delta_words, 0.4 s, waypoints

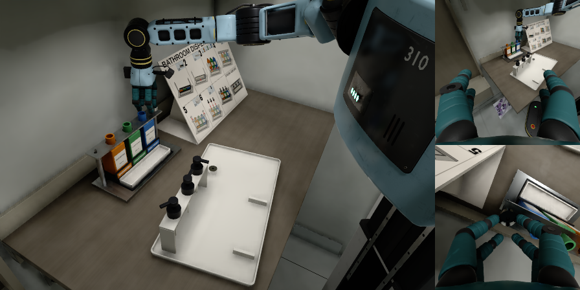R -196 493 797, 0 100 0, -3 0 -100, 25, tips 19 -20 131, 19 21 132, -19 15 131, -19 -15 131. L 45 269 51, -43 37 82, 90 8 44, 112, tips 19 66 131, 19 -66 131, -19 -66 131, -19 66 131. Base. Camera 1506, 3 63 78, 100 -5 0

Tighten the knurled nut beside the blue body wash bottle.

R down 1 close 21t500534480i500452466m500458468r500542469 L right 0 tipaway 0 B500500500
